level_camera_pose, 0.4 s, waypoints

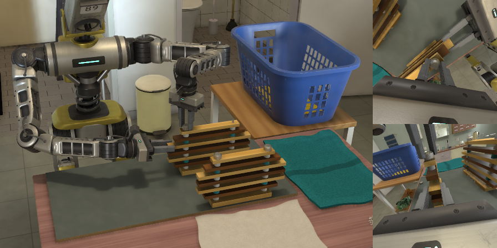R -50 982 1608, 95 11 29, 29 0 -96, 27. L 5 907 1624, 0 100 0, -81 0 59, 25. Base. Camera 1112, 0 49 87, 100 -1 0
R487745652595511529529500404027 L501727656500600500419500559025 B500500500

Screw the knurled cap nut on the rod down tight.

R487745652595511529529500404023 L501727656500600500496500600021
